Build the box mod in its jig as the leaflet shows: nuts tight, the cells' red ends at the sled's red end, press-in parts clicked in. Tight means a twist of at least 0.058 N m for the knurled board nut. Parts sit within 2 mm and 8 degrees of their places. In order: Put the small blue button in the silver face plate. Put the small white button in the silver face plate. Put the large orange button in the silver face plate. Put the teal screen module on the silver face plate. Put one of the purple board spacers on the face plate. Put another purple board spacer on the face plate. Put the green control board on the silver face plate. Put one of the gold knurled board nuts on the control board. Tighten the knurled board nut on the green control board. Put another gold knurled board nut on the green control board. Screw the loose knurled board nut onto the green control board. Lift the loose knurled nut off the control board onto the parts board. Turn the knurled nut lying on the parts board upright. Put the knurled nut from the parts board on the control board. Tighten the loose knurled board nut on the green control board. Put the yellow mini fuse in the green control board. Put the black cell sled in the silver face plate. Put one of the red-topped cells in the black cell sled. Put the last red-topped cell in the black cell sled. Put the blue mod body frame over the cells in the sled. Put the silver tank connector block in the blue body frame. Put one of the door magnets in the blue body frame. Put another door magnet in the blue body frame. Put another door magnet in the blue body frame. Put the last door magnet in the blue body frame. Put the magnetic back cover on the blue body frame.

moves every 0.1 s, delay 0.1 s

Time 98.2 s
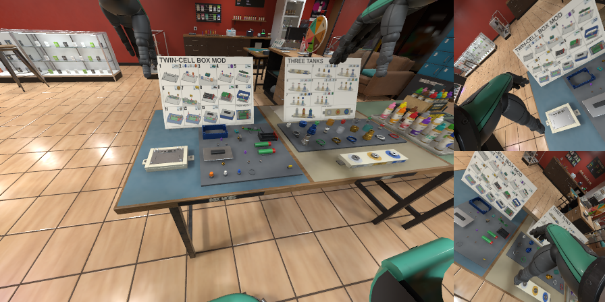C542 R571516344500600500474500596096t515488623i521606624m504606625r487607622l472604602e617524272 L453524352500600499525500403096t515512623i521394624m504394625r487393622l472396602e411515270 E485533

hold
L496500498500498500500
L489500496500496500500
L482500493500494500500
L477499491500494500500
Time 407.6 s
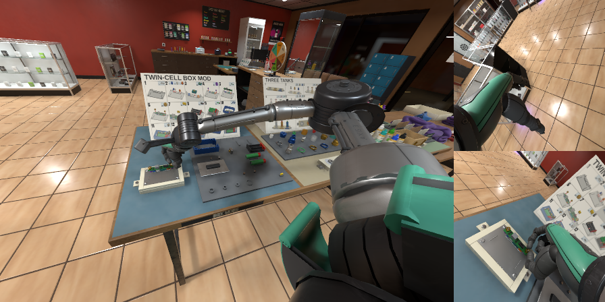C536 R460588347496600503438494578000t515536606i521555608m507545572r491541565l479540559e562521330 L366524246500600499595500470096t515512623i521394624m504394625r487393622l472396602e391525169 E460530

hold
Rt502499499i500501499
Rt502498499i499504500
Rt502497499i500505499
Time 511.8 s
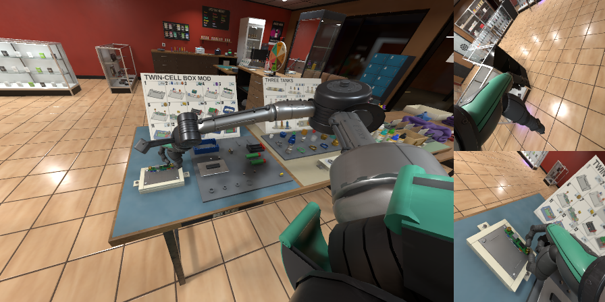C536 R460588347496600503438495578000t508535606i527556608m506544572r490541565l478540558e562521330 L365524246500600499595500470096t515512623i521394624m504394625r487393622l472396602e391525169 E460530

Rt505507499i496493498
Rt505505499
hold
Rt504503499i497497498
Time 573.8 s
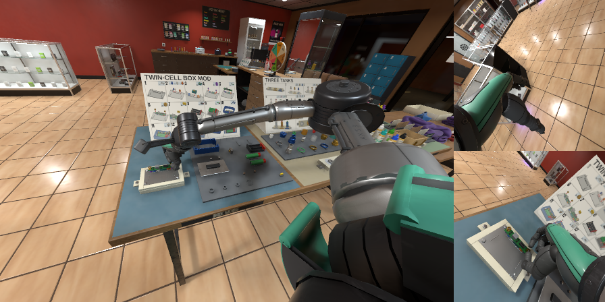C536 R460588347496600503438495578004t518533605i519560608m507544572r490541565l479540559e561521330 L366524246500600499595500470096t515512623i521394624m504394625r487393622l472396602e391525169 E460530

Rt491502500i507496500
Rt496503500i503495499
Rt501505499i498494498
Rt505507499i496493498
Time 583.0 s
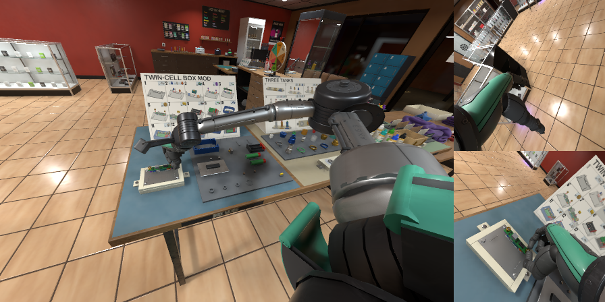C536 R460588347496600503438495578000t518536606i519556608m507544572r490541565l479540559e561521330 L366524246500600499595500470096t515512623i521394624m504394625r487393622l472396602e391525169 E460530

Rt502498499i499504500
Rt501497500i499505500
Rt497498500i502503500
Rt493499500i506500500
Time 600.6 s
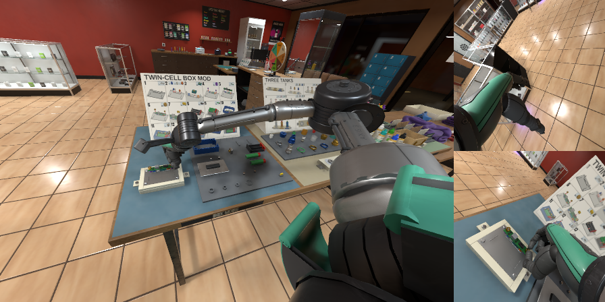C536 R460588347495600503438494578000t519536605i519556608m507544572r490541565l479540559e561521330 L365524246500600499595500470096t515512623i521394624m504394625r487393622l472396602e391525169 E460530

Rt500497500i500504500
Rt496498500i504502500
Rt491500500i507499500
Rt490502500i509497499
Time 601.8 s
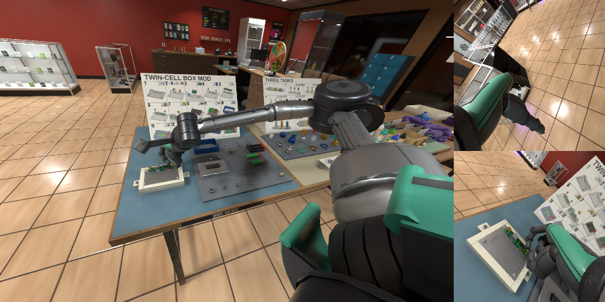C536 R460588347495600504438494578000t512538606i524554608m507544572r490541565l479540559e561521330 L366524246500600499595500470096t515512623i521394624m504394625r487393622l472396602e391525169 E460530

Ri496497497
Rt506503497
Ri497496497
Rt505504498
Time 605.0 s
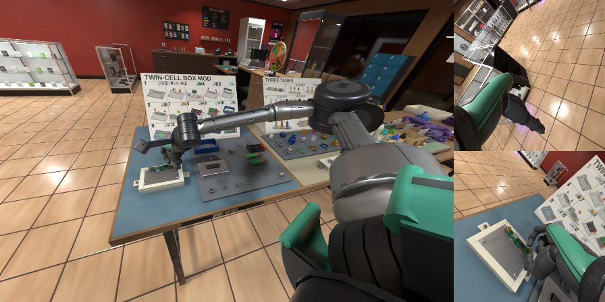C536 R460588347496600503438495578002t510534606i526558608m507544572r490541565l479540559e561521330 L366524246500600499595500470096t515512623i521394624m504394625r487393622l472396602e391525169 E460530

Rt500504499i500495499
Rt504506499i497494498
Rt505506499i496493498
Rt504503500i497496499
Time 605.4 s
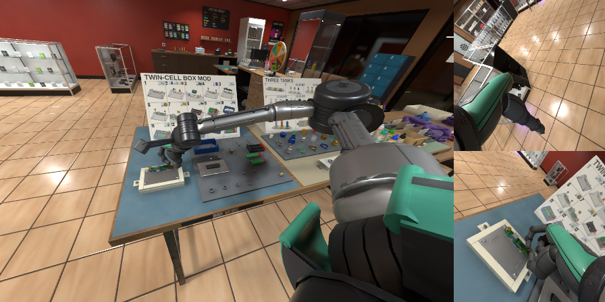C536 R460588347496600503438494578000t510538605i526553607m507544572r490541565l479540559e561521330 L366524246500600499595500470096t515512623i521394624m504394625r487393622l472396602e391525169 E460530

Rt504503499
Rt505503498i497497497
Rt505503498i497497497
Rt505503497i496497497
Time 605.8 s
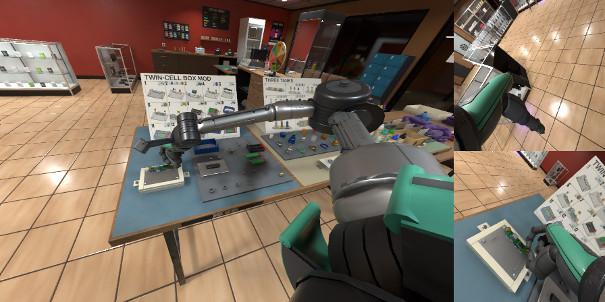C536 R460588347496600504438494578000t512537606i524554608m507544572r490541565l479540559e561521330 L365524246500600499595500470096t515512623i521394624m504394625r487393622l472396602e391525169 E460530

Rt505503498
Rt505504498i497496498
Rt506504498
hold
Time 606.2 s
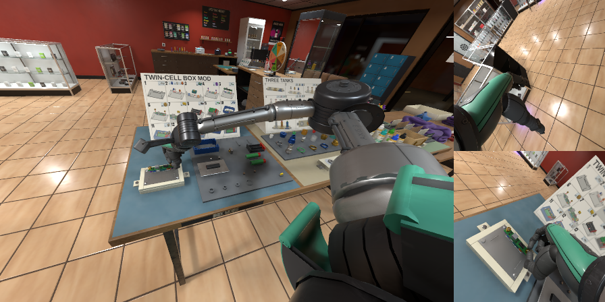C536 R460588347496600504438494578000t516536606i519555608m507544572r490541565l479540559e561521330 L366524246500600499595500470096t515512623i521394624m504394625r487393622l472396602e391525169 E460530

Rt503499499i500502500
Rt502498499i499505500
Rt501497500
Rt497498500i503503500
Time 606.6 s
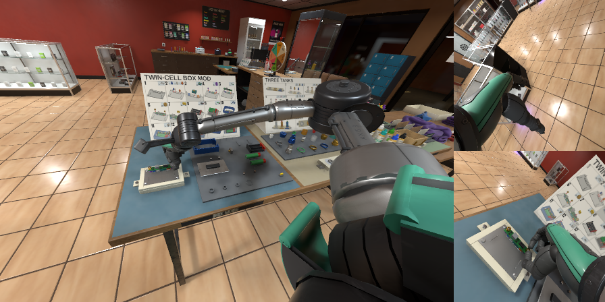C536 R460588347496600503438495578002t519535605i518558607m507544572r490541565l479540559e561521330 L365524246500600499595500470096t515512623i521394624m504394625r487393622l472396602e391525169 E460530

Rt492500500i507499500
Rt489502500i509497500
Rt492502500i506496500
Rt497503500i501495499
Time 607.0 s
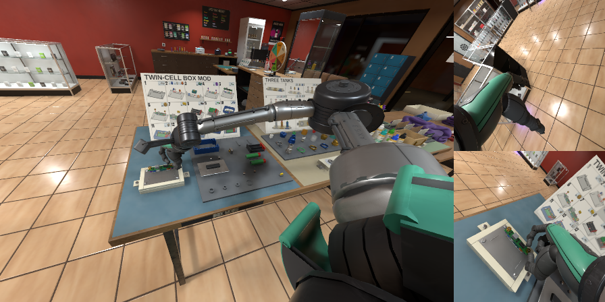C536 R460588347496600503438495578002t510534605i526558608m507544572r490541565l479540559e561521330 L366524246500600499595500470096t515512623i521394624m504394625r487393622l472396602e391525169 E460530

Rt502505500i497494499
Rt505507499i496493498
Rt505505499
Ri497497499
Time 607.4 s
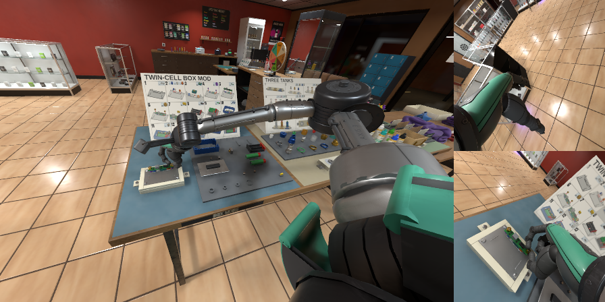C536 R460588347496600504438494578000t510538606i525553608m507544572r490541565l479540559e561521330 L366524246500600499595500470096t515512623i521394624m504394625r487393622l472396602e391525169 E460530

Rt505503498i497497498
Rt505503498
Rt506503497i497497497
Rt506504497i497497497
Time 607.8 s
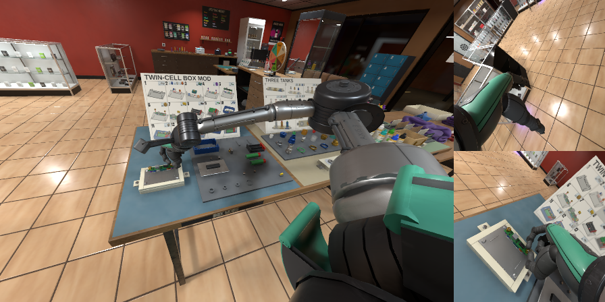C536 R460588347496600504438494578000t513536606i524554608m507544572r490541565l479540559e561521330 L366524246500600499595500470096t515512623i521394624m504394625r487393622l472396602e391525169 E460530

Ri496496497
Rt504504498i498496498
hold
Rt502499500i500501500
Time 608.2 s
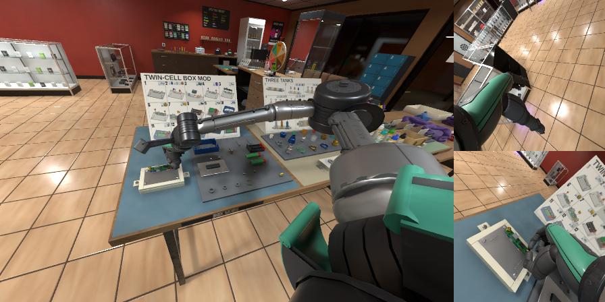C536 R460588347496600504438494578000t517536606i519556608m507544572r490541565l479540559e561521330 L366524246500600499595500470096t515512623i521394624m504394625r487393622l472396602e391525169 E460530

Rt502498500i499504500
Rt502497500i499505500
Rt499498500i501504500
Rt494499500i505501500
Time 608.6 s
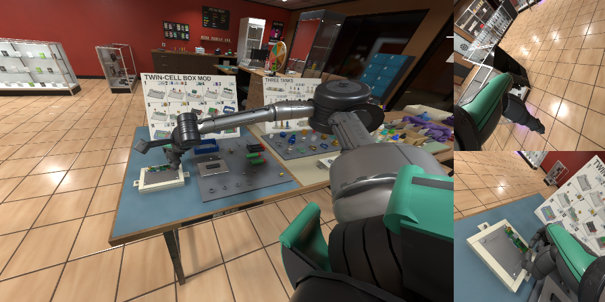C536 R460588347496600503438495578003t519534606i518560608m507544572r490541565l479540559e561521330 L365524246500600499595500470096t515512623i521394624m504394625r487393622l472396602e391525169 E460530

Rt490501500i508498500
Rt490502500i508496500
Rt495503500i504495500
Rt500505499i499494499
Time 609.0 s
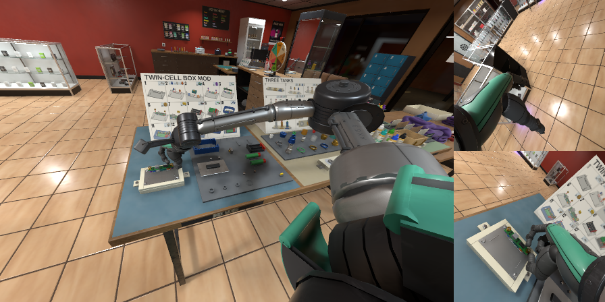C536 R460588347496600503438495578000t508535606i527557608m507544572r490541565l479540559e561521330 L366524246500600499595500470096t515512623i521394624m504394625r487393622l472396602e391525169 E460530

Rt504506499i496493498
Rt505505499
hold
Rt505503499i497497498
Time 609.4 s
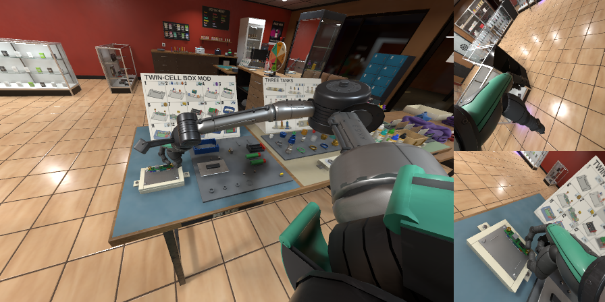C536 R460588347496600504438494578000t510538606i525553608m507544572r490541565l479540559e561521330 L366524246500600499595500470096t515512623i521394624m504394625r487393622l472396602e391525169 E460530

hold
Rt506503498i496497497
Rt506503498
Rt506503497i496496497
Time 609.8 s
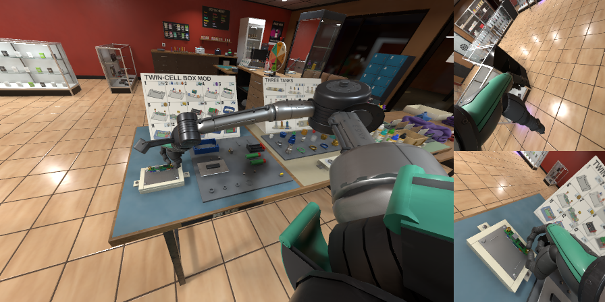C536 R460588347496600504438494578000t513537606i522555608m507544572r490541565l479540559e561521330 L365524246500600499595500470096t515512623i521394624m504394625r487393622l472396602e391525169 E460530

Rt506504498
Ri499496498
Rt503500499i500501500
Rt503499499i500503500
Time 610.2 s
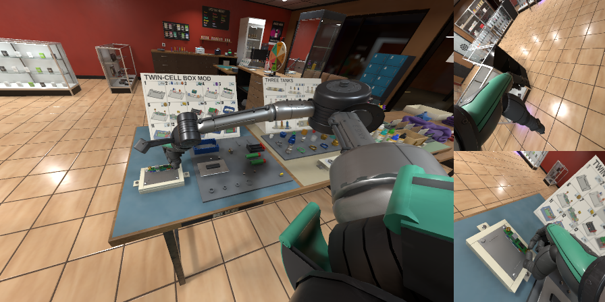C536 R460588347496600503438494578000t517536606i519556608m507544572r490541565l479540559e561521330 L366524246500600499595500470096t515512623i521394624m504394625r487393622l472396602e391525169 E460530

Rt502497499i499505500
Rt500497500
Rt495498500i503502500
Rt491501500i507499500
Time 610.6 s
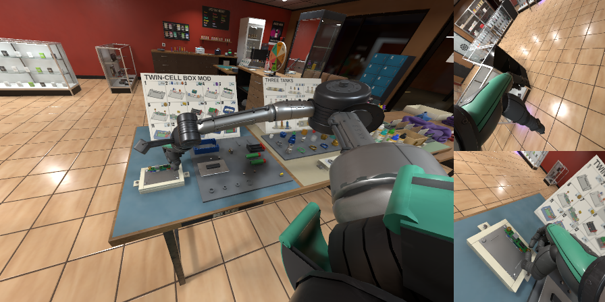C536 R460589347496600503438495578004t518533605i519560608m507544572r490541565l479540559e561521330 L365524246500600499595500470096t515512623i521394624m504394625r487393622l472396602e391525169 E460530

Rt490502500i509496500
Rt493503500
Rt498504500i501495499
Rt503506499i497494498
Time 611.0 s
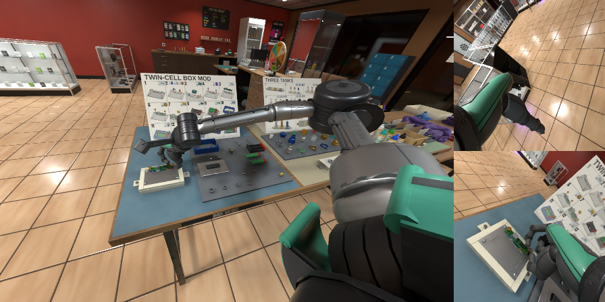C536 R460588347496600503438495578000t508536605i527556607m507544572r490541565l479540559e561521330 L365524246500600499595500470096t515512623i521394624m504394625r487393622l472396602e391525169 E460530

Rt505506499i496493498
Rt505504499
Ri497496499
Rt505503498
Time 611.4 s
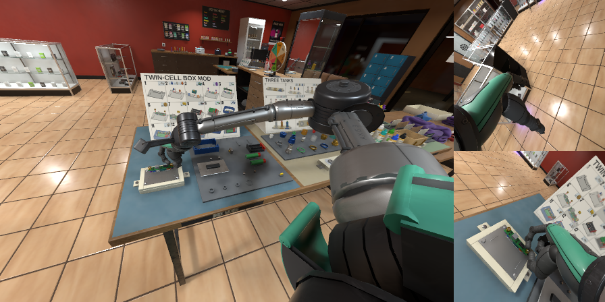C536 R460588347495600504438494578000t511538606i525553608m507544572r490541565l479540559e561521330 L366524246500600499595500470096t515512623i521394624m504394625r487393622l472396602e391525169 E460530

Rt505503498i496497498
Rt506503498
Rt506503497i496497497
Rt506504497
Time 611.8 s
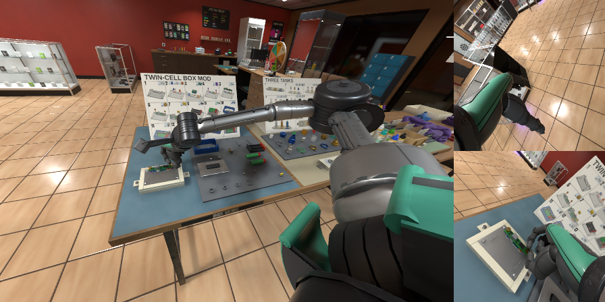C536 R460588347495600504438494578000t514536606i521555608m507544572r490541565l479540559e561521330 L366524246500600499595500470096t515512623i521394624m504394625r487393622l472396602e391525169 E460530

Rt505504498i498496498
Rt505504498
Rt503503499i500497499
Rt503500499i500501499
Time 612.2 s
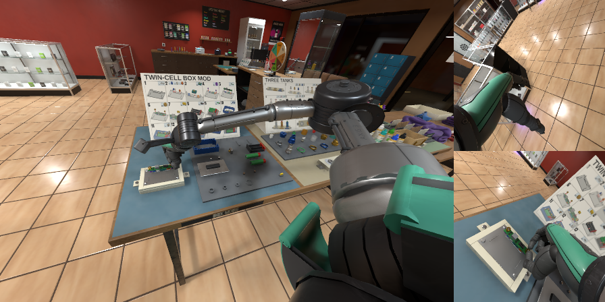C536 R460588347495600503438494578000t518536606i519556608m507544572r490541565l479540559e561521330 L366524246500600499595500470096t515512623i521394624m504394625r487393622l472396602e391525169 E460530

Rt502498500i499504500
Rt502497500i499505500
Rt500497500
Rt499498500i500502500
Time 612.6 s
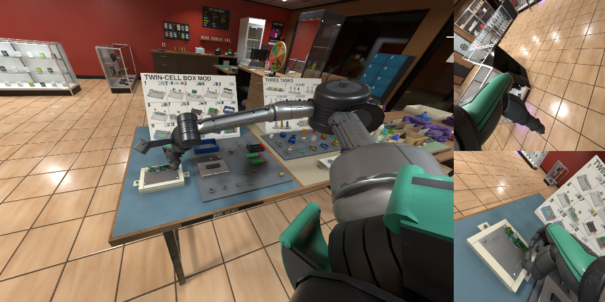C536 R460589347496600503438495578003t520534605i518560608m507544572r490541565l479540559e561521330 L365524246500600499595500470096t515512623i521394624m504394625r487393622l472396602e391525169 E460530

Rt498500500i501500500
Rt501500500i500499500
Rt500500501i499500500m500500501
Rt499499501i499501500m500499502r500500501l500500501
Ri500502500
Rt499503500i501496500
Rt499505500
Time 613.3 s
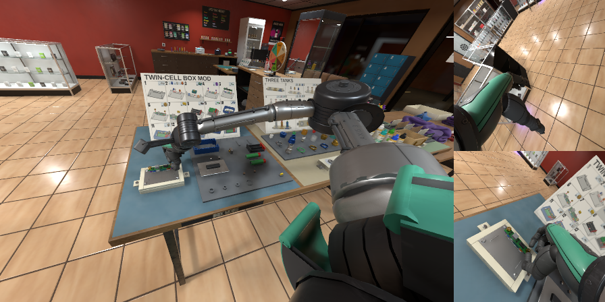C536 R460588347496600503438495578004t518533606i518561608m507543574r490541566l479540559e561521330 L366524246500600499595500470096t515512623i521394624m504394625r487393622l472396602e391525169 E460530

Ri500495500
Ri500495500
Rt500498499i500499499
Rt501501498i501497498m500500498r500500498l500500498
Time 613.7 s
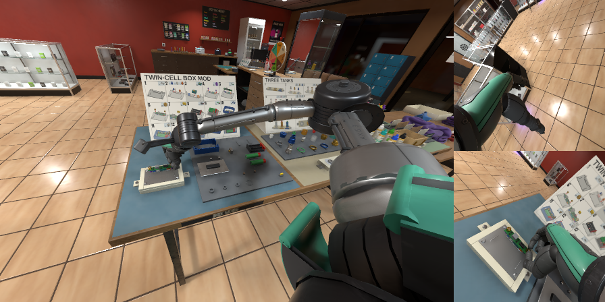C536 R460588347495600504438494578000t517536607i518556608m507543574r490541566l479540559e561521330 L366524246500600499595500470096t515512623i521394624m504394625r487393622l472396602e391525169 E460530

Rm500500497r500500497
Ri500497499m500500497l501500497
Ri500497499m500500497r500500497
Rt500503500m500500497r500500497l501501498
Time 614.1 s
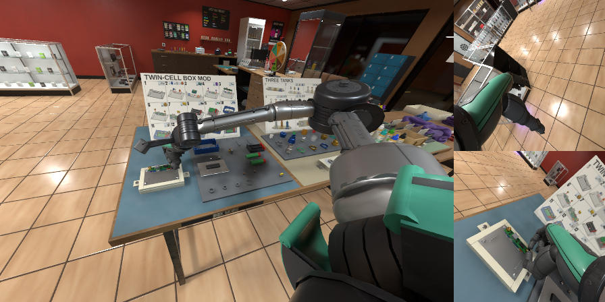C536 R460588347496600504438494578000t518535605i519556607m507543571r490541563l479540557e561521330 L365524246500600499595500470096t515512623i521394624m504394625r487393622l472396602e391525169 E460530

Rm500500497l500500498
Rt500503499m500500497r500500497l500500498
hold
Rm500501498r499501498l500501498
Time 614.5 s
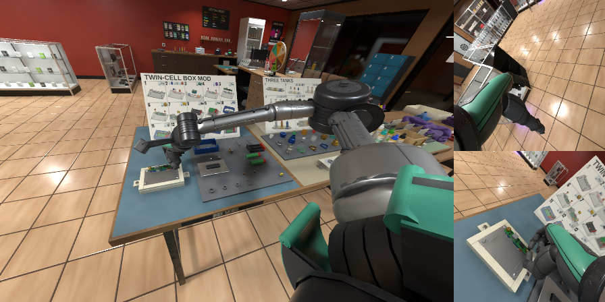C536 R460588347496600503438494578000t517536606i519556608m507544567r490541559l479540554e561521330 L365524246500600499595500470096t515512623i521394624m504394625r487393622l472396602e391525169 E460530

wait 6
Rm500500501r500500501l500500501
Rt500499500i500503500m500500502r500500502
Rt500497500i501505500m500500503r500499503l500499502
Rt497498500i503504500m500500503l501499502
Rt494499500i506501500r500500502l501500502
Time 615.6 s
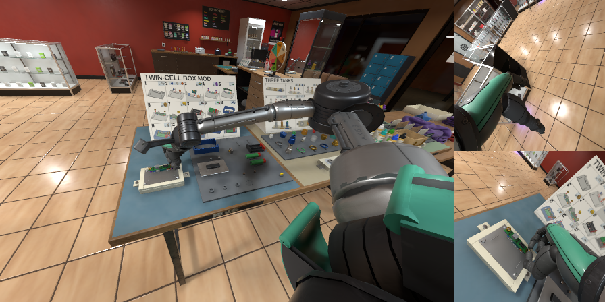C536 R460588347496600503438495578001t517535606i519558607m507544568r490541560l478541554e561521330 L366524246500600499595500470096t515512623i521394624m504394625r487393622l472396602e391525169 E460530

Rt491501500i507497500m500500502r500500502
Rt493502500i506497500m500500502l500500501
Rt497503500i502496500l500500501
Rt502505499i498495499r500500501l500500501
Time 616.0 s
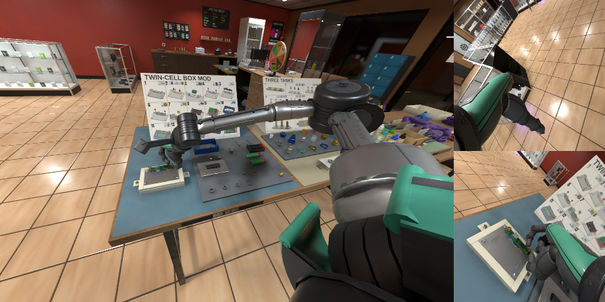C536 R460588347496600503438495578001t509535606i527557608m507544571r490541563l478540556e561521330 L366524246500600499595500470096t515512623i521394624m504394625r487393622l472396602e391525169 E460530

Rt505506499i496493498m500500501
Rt505505499i496495498r500500501l501500501
hold
Rt504503499m500500501r500500501
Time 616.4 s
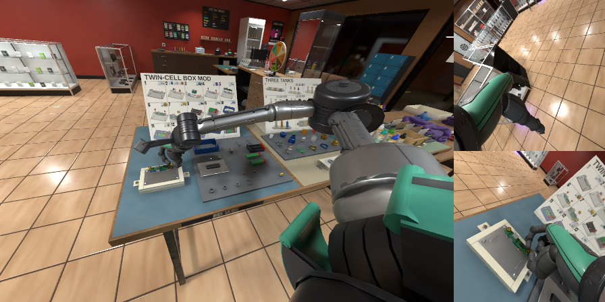C536 R460588347496600504438494578000t510538606i525554608m507544572r490541564l479540557e561521330 L366524246500600499595500470096t515512623i521394624m504394625r487393622l472396602e391525169 E460530

Rt505503499i497496498
Rt506503498
Ri497496498
Rt505504497i497496497
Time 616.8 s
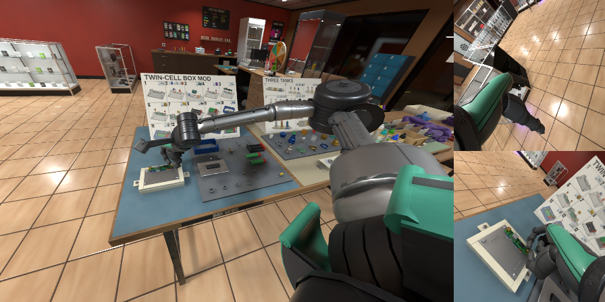C536 R460588347496600504438494578000t513537606i522555608m507544573r490541564l479540558e561521330 L366524246500600499595500470096t515512623i521394624m504394625r487393622l472396602e391525169 E460530

Rt505504497
Ri499496498
Rt503500499i500501500l500500501
Rt503498499i500503500
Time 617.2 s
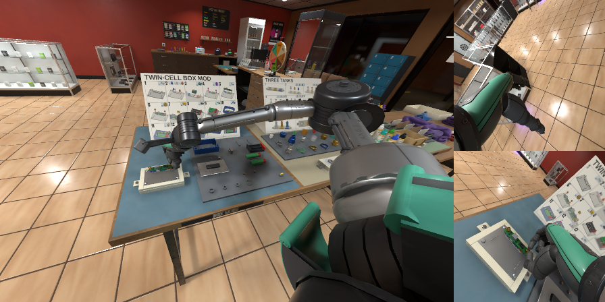C536 R460588347496600504438494578000t516536606i519555608m507544573r490541564l479540558e561521330 L366524246500600499595500470096t515512623i521394624m504394625r487393622l472396602e391525169 E460530

Rt502497499i499505500
Rt499498500i501504500
Rt495499500i505502500
Rt492501501i508498500
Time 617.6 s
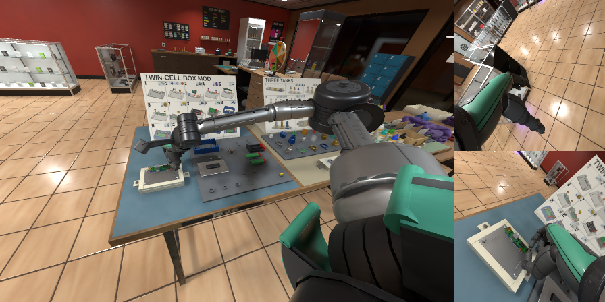C536 R460589347496600503438495578004t518534605i519560608m507544573r490541565l479540559e561521330 L365524246500600499595500470096t515512623i521394624m504394625r487393622l472396602e391525169 E460530

Rt491502501i508496500
Ri504496500
Rt499504499i499495499
Rt504506498i496494498
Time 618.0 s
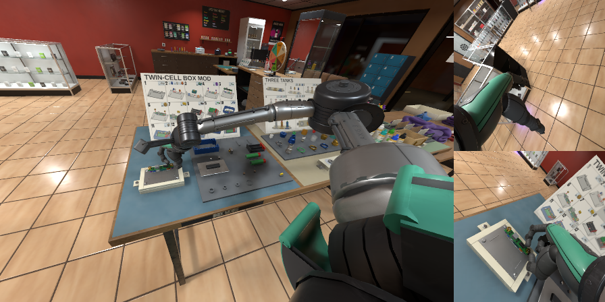C536 R460588347496600503438495578000t508535606i528557608m507544573r490541565l479540559e561521330 L366524246500600499595500470096t515512623i521394624m504394625r487393622l472396602e391525169 E460530

Rt505507498i495493498
Rt504504499i497496499
Rt505503499
Ri498497498
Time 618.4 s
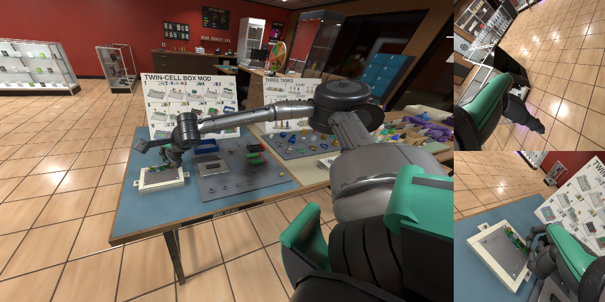C536 R460588347495600504438494578000t510538606i524554608m507544573r490541565l479540559e561521330 L366524246500600499595500470096t515512623i521394624m504394625r487393622l472396602e391525169 E460530

Rt505503498i497497498
Rt506504498
Ri497496498
Rt506504497
